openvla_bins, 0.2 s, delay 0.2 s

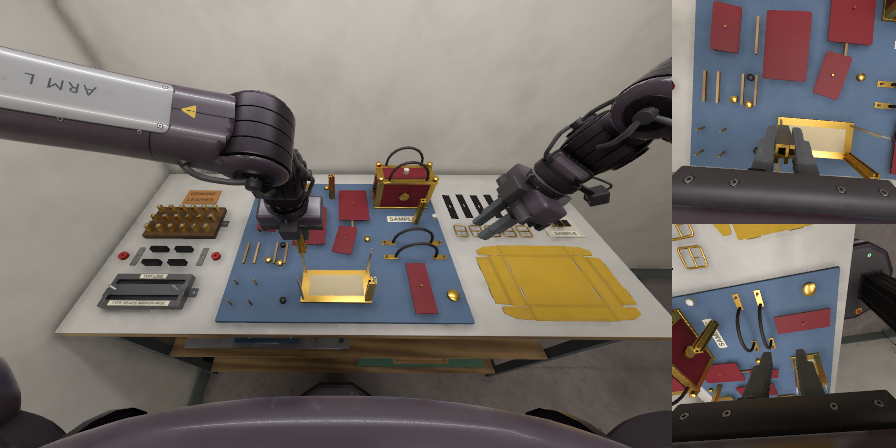R 302 6 479, -34 58 74, -9 77 -64, 26. L -78 21 504, 0 42 91, 100 1 -1, 17. Base. Head 0 50. Camera 588, 0 -64 -77

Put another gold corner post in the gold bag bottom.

128 128 128 128 128 128 61 128 141 144 128 128 128 0 128 128 128 128 128
